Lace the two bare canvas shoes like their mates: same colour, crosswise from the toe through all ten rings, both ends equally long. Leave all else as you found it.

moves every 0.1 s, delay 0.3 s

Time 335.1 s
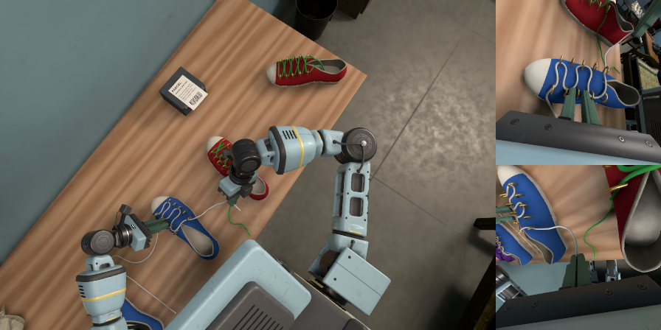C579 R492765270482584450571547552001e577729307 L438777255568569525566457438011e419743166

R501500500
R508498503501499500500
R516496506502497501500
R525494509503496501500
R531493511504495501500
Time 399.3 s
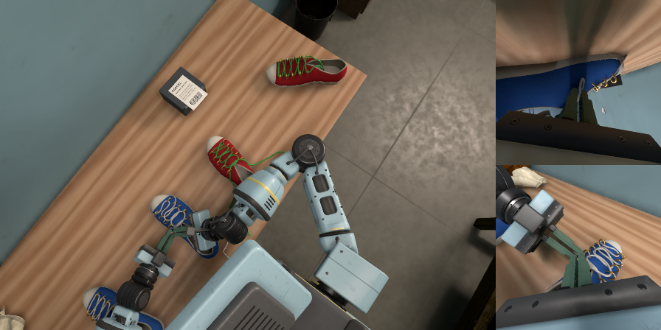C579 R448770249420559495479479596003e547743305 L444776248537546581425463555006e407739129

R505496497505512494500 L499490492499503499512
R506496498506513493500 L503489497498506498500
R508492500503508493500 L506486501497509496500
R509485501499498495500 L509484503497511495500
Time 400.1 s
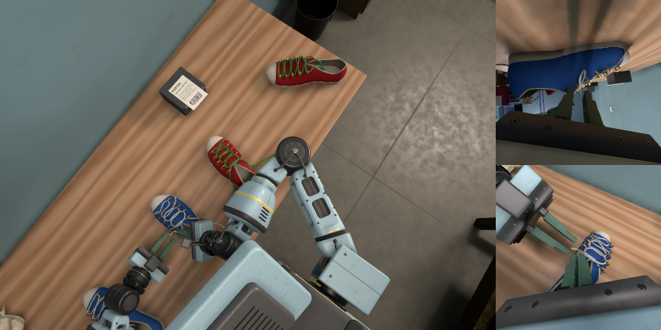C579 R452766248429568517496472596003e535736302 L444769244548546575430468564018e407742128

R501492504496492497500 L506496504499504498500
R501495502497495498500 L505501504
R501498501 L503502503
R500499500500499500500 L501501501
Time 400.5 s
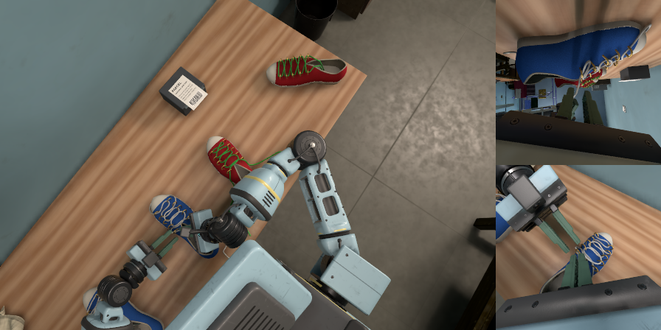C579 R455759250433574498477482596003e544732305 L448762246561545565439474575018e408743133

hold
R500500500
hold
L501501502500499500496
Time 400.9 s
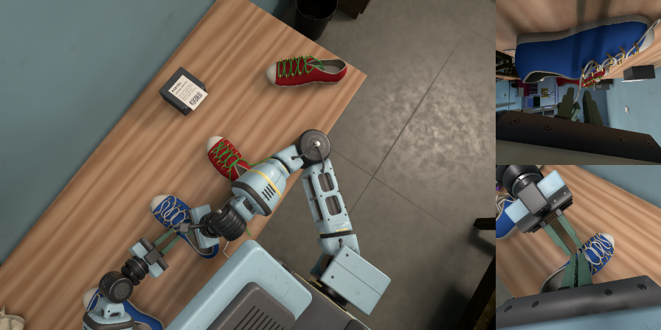C579 R456758250435575493472485595003e546732306 L450762247562545564440475576018e408743135

L503503504
L505504505500499499500
L505504506500498499500
L504502505
hold
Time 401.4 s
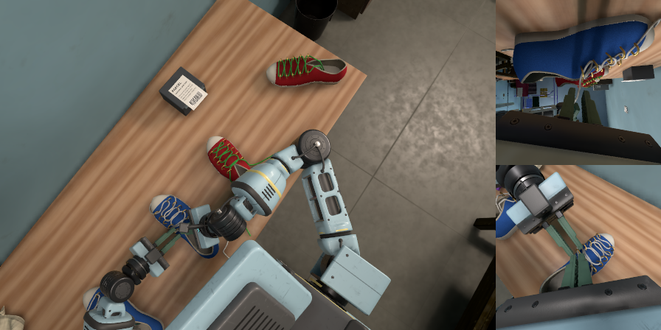C579 R456758250435575493472485595003e546732306 L450763248562545564440475576014e409743136

L500500500
L499500500500500500486
L500500500
hold
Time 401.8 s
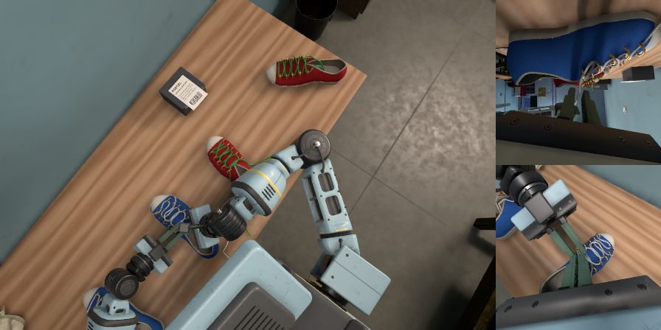C579 R456758250435575493472485595003e546732306 L452764250561545565438476575014e409744137

hold
hold
hold
R500500500500500500510
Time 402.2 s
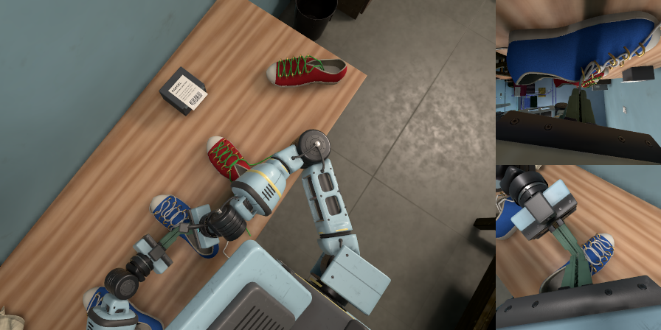C579 R456758250435575493472485595003e546732306 L452764250561545565438476575001e409744137

R500500500500500500507
hold
hold
R503497500
R508491501
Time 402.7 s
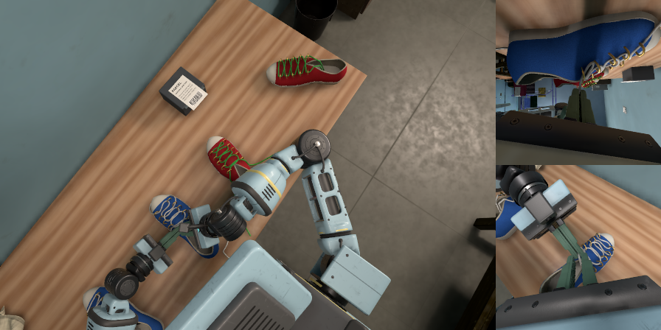C579 R456758250435575493472485595013e546732306 L452764250561545565438476575001e409744137

R508493507500496499510 L500500499501501501500
R502503516499490498505 L499501498501503502500
R495514523499485497500 L498502497501506505500
R490521527499483497500e512509502 L498502496502509508500e500495505
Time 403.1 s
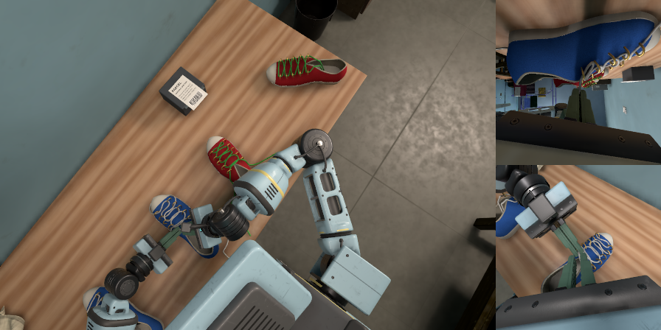C579 R458755251435576493471485595011e547731306 L452764250561545565438475575001e409744137

R488523527499482497500 L497502495502512510500
R488523527499481497500 L497502493502513512500
R488523527499481497500 L497501494503513512500
R489523527499481498500 L497502494503513511500
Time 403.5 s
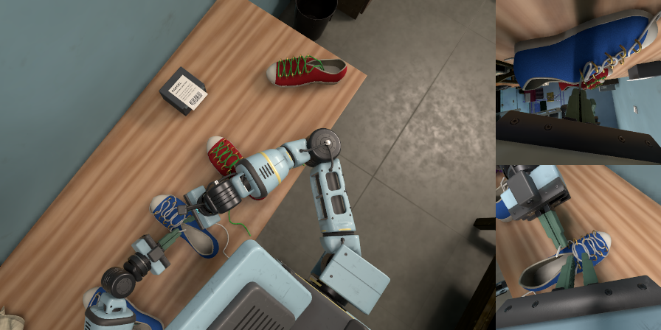C579 R455762261442578477450488586014e554734307 L451765248564549560449468580001e409743138

R490521525499483498500 L497502494502512510500
R491518522500485498500 L498501495502510509500
R493513516501489498500 L499501496501508506500
R495509510500493499500 L499501497501505504500
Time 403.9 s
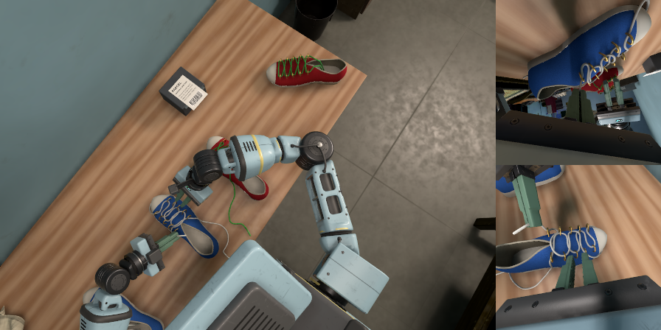C579 R450772273455580459427493568014e550739306 L450766245565558549473458586001e409742141

R498505505500496500500
R499502502 L500500500500501501500
R500500501
hold
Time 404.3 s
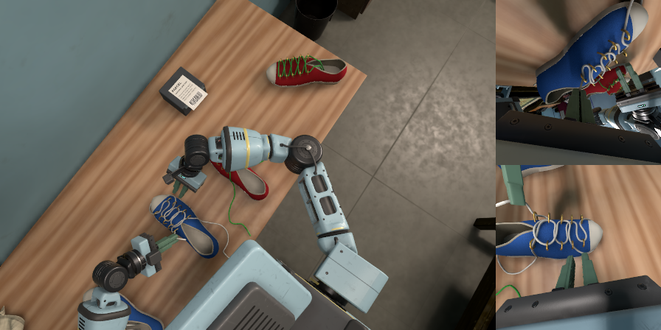C579 R447776279463580453418496557014e543743304 L449766244565562543485454588001e410740143

hold
hold
Re500492501
Re500485502
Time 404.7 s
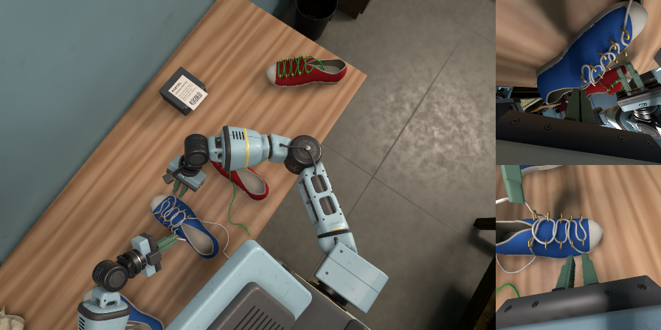C579 R447777279464580453417495556014e543743304 L449766244565563543487454588001e410740143

R499499500e500482502
Re501481502
Re500481501
R500500500501499500500e499481500
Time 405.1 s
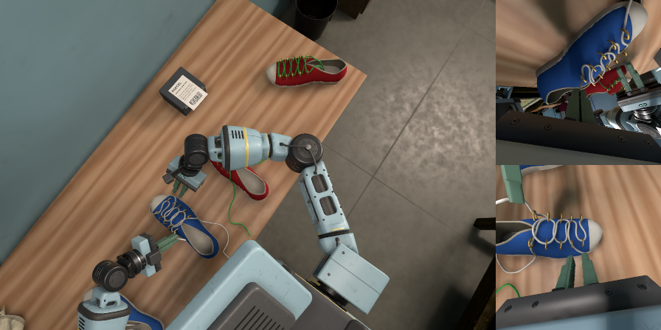C579 R447777279464580453417496556014e543740304 L449766244565563543486454588001e410740143

Re500482500
Re499482499 Le500500500
Re497481498
hold
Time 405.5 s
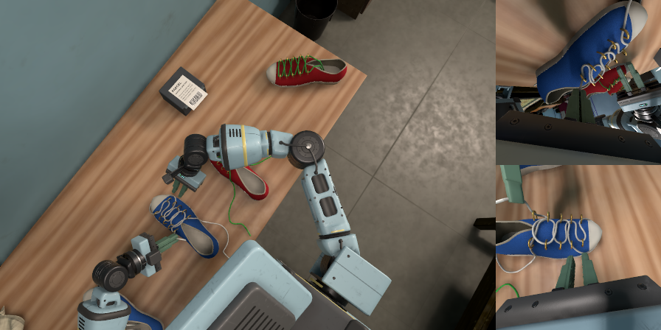C579 R447777279464581453417495555014e543731305 L449766244565563543486454588001e410740143

hold
hold
hold
hold
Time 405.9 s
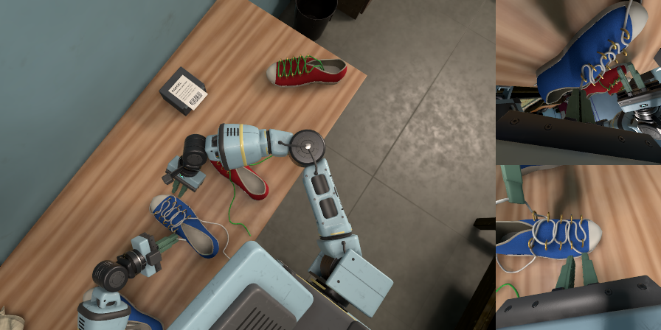C579 R447777279464581453417495555014e542724304 L449766244565563543486454588001e410739143

hold
R500501500498499502500
R499504500496497504500
R498507500493494506500
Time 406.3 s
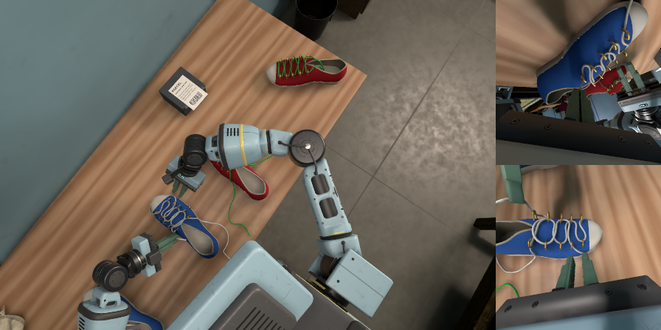C579 R447777279464581453417495555014e542725304 L449766244565563543486454588001e410739143

R496509500491491509500
R496511499490490510500
R497510499491491510500
R497508499492492508500
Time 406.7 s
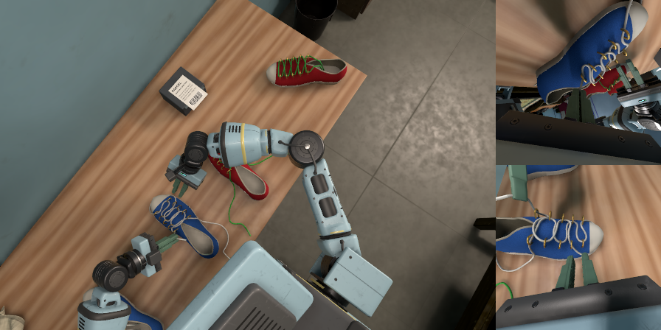C579 R447779279462574444414493550014e543729305 L449766244565563543486454588001e410739143

R497507498494494506500
R496507495497497503500
R496507493499499501500
R496506493e497502498
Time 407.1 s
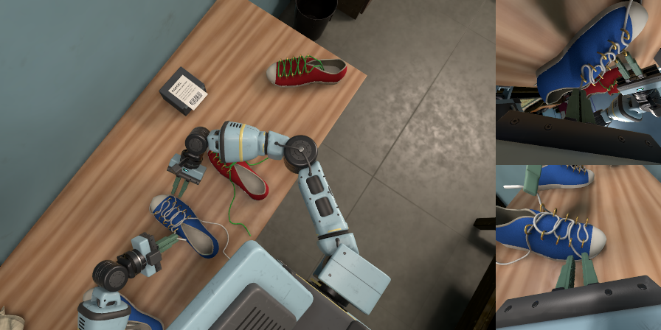C579 R445783279462560430409487539014e541739304 L449766244565563543486454588001e410739143

R497505494e497499499
R498503496
R499502498500500500500
R500501499
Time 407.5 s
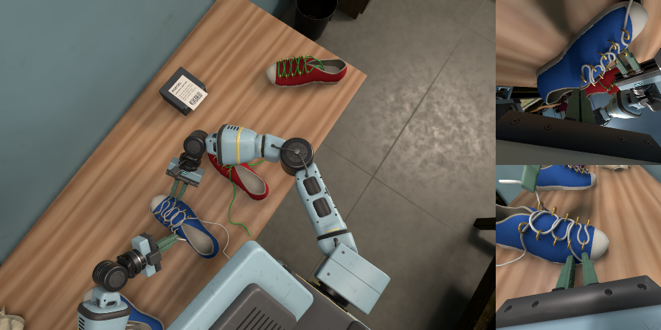C579 R443785276462558428408486537014e539742302 L449766244565563543486454588001e410739143

R500501500500500500486
hold
hold
hold
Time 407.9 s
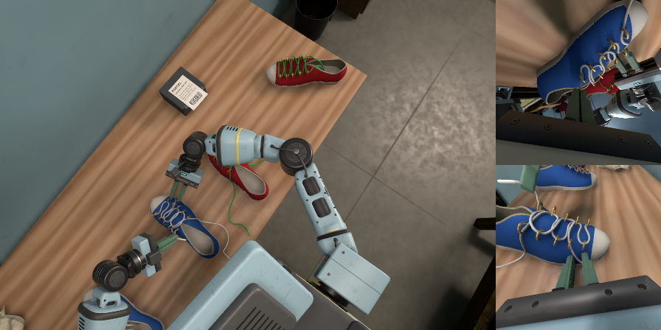C579 R443786276462558428408486537014e538742302 L449766244565563543486454588001e410739143

hold
hold
R501497503501499500500e502502502 Le498504500
R502495506502499501500e502500503
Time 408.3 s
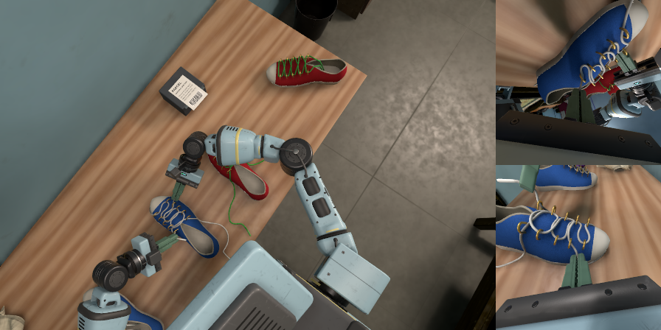C579 R443786276462558428408486537002e538742302 L449766244565563543486454588001e410739143

R501493505505496502500
R498490503509493504500
R497493502512492504500
R496492503513491504500
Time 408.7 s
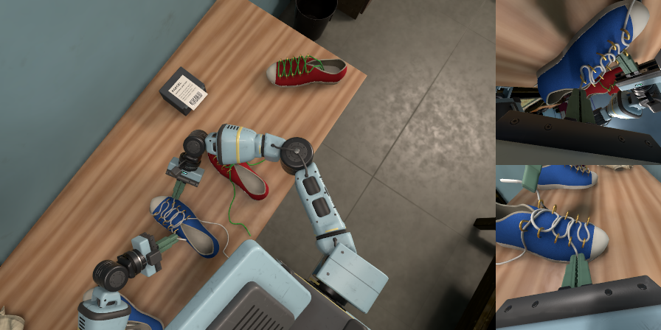C579 R443785277462559429408484536002e539743303 L449766244565563543486454588001e409740143

R496491503513490505500
R496491502513490505500
R496492500513490504500
R495493499512489504500
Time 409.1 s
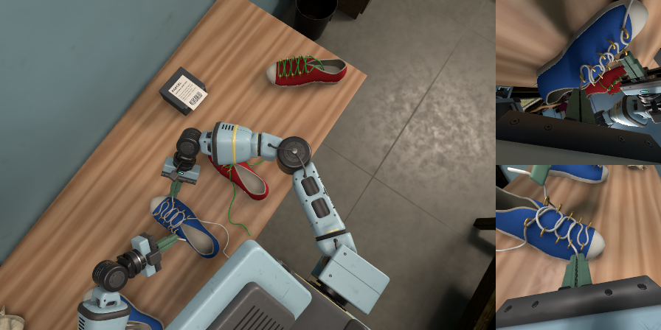C579 R442781278467569436406473519002e536738302 L449766244565563543486454588001e410740143

R494494497511488503500
R493495495511487503500
R493496494511487503500e487489493
R493496494511488503500e486488493
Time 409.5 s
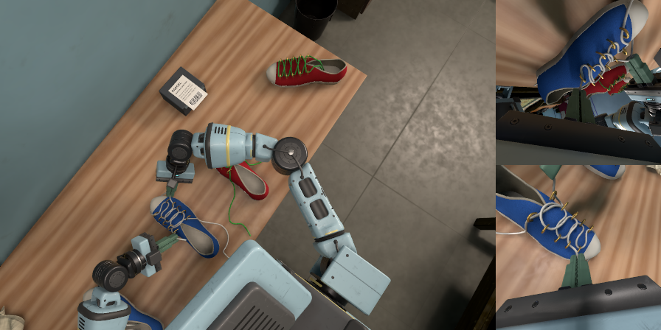C579 R440777279473579444406465497002e532733301 L449766244565563543486454588001e410740143

R493497493509488502500e487492492
R492500491508489502500e484493491
R490504490506491502500
R490505489505493501500
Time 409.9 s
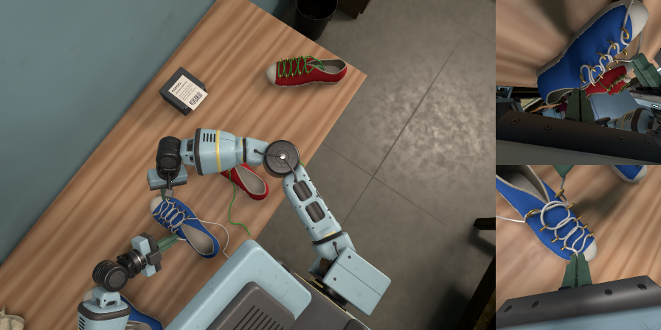C579 R437775276479586453411464473002e525729298 L449766244565563543486454588001e410740143

R494509492503496500500
R496508496
hold
R500501500
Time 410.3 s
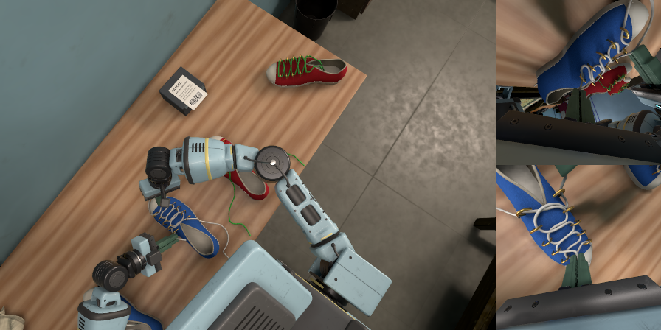C579 R433777272483590459416465459002e519727294 L449766244565563543486454588001e410740143

hold
hold
hold
R500500500500500500510
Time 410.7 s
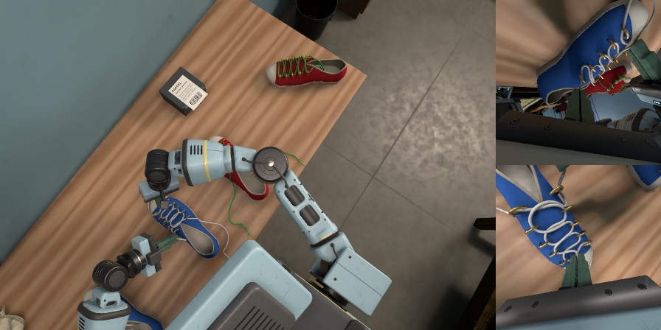C579 R432779271483590459416465458002e518728293 L449766244565563543486454588001e410740143

hold
hold
hold
R500498501
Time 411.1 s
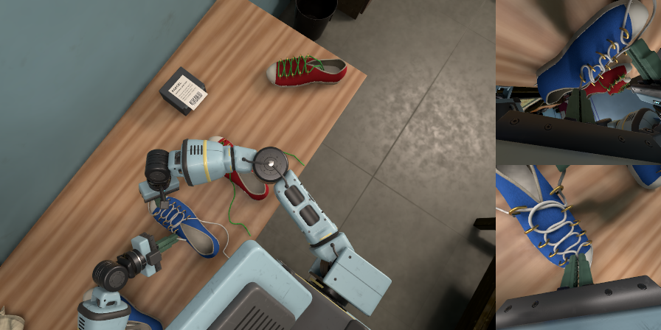C579 R433779271483590459416465459011e518728293 L449766244565563543486454588001e410740143

R501493504
R503487506
R506485505498504498500
R509487503495508496500
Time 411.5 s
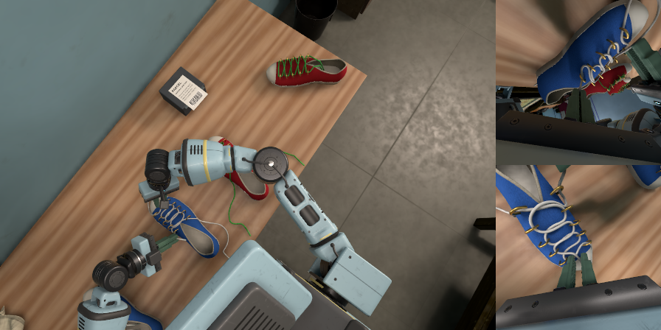C579 R433778272483590459416465458012e518728293 L449766244565563543486454588001e410740143

R511492499494511495500
R512496496493514494500
R512498495493515493500e514497508
R513498495492515493500e513496508
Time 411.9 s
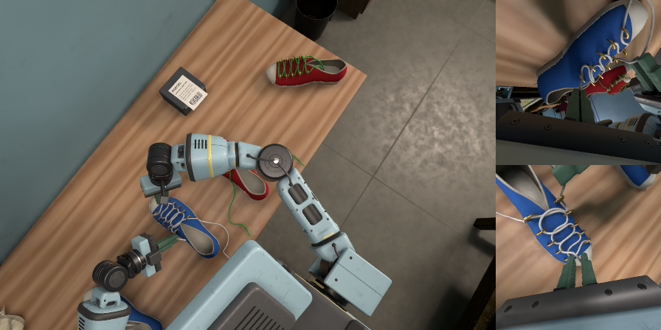C579 R436772273483588456411467467012e520726295 L449766244565563543486454588001e410740143

R513497495492515493500
R512498495492515493500
R512498495493514493500
R512498495493514493500
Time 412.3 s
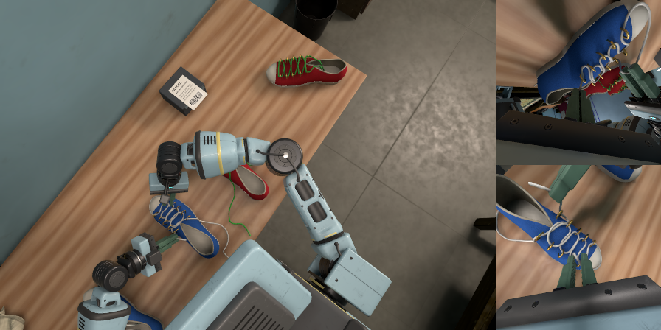C579 R441772271481585451404474492012e527725298 L449766244565563543486454588001e410740143

R512497495492515493500
R512498495492515493500
R513498495493514493500e518498506
R513498495493514493500e517495505
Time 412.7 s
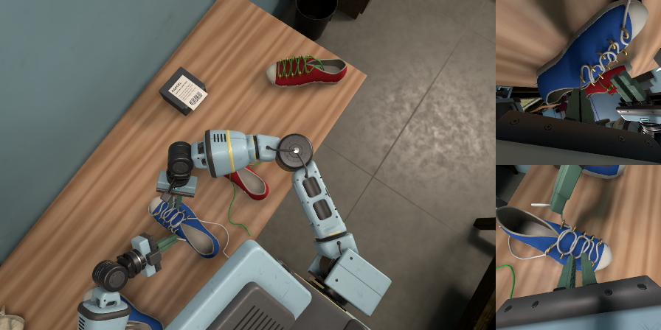C579 R446771269479582447402484514012e534726302 L449766244565563543486454588001e410740143

R512497495492515493500
R512497495492515494500
R512499495492514493500
R511498496493513493500
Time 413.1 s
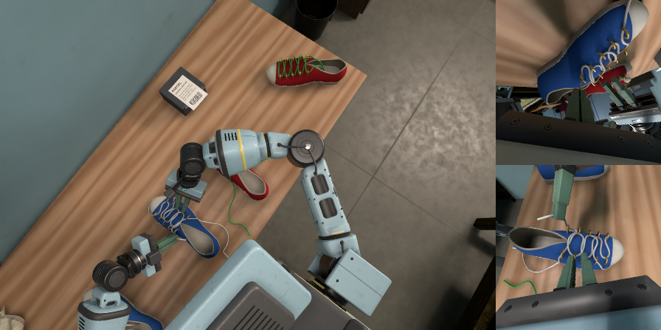C579 R452769266474578443408498540012e541725304 L449766244565563543486454588001e410740143

R510498496494512494500
R508498497495510496500
R505499498497506497500
R503500499498503498500
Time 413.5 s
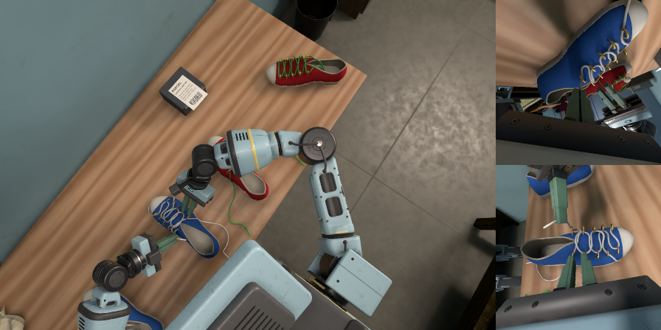C579 R457769264469574441420513558012e549725306 L449766244565563543486454588001e410740143

hold
R501500500500501500500
hold
hold
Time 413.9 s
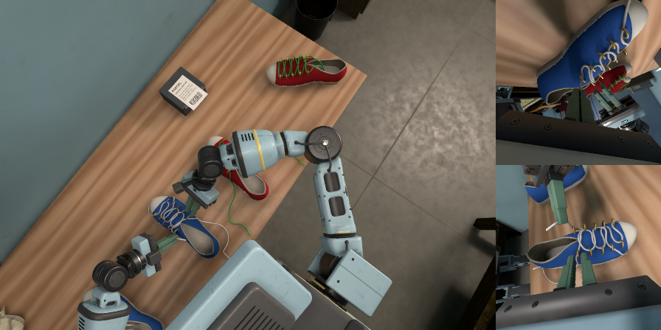C579 R459769263466573440426519564012e553725307 L449766244565563543486454588001e410740143

R498502498e497497499 Le500501500
R497505496
R497507494
R497508493
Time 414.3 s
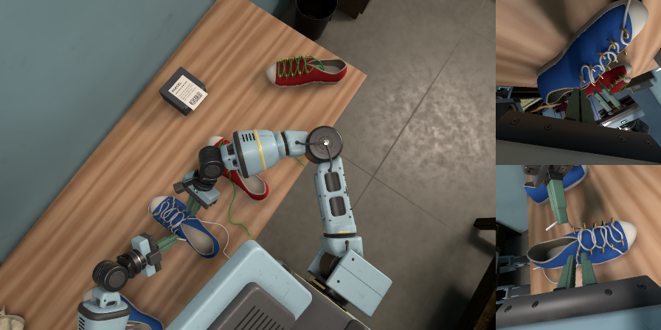C579 R460769263466573440426519565012e554725307 L449766244565563543486454588001e410740143

R497506495
R497504496
hold
hold
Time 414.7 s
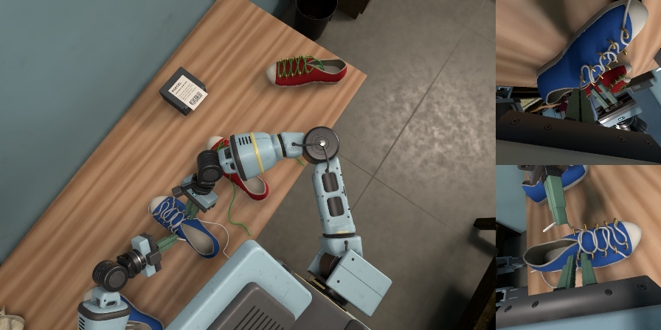C579 R458772260466573440426518565012e552725307 L449766244565563543486454588001e410740143

R500501500500500500488
hold
R500500500
hold
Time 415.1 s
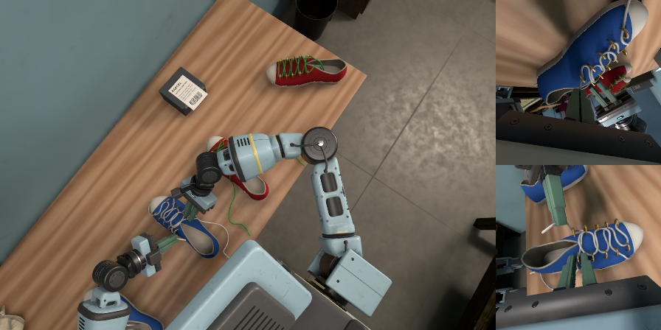C579 R458772260466573440426519565012e551725306 L449766244565563543486454588001e410740143

L500500499
L498499494500502502500
L496498488501504504500
L493497480502507507500
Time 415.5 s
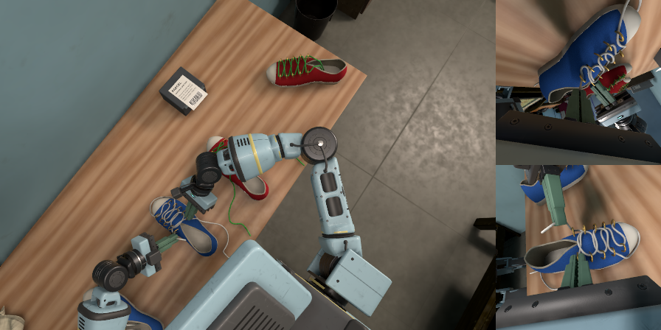C579 R458773260466573440426519565003e551725306 L449766244565563543486454588001e410740143

L491497473502509509500
L491496470502510509500
L491497471502510509500
L492498473501509508500
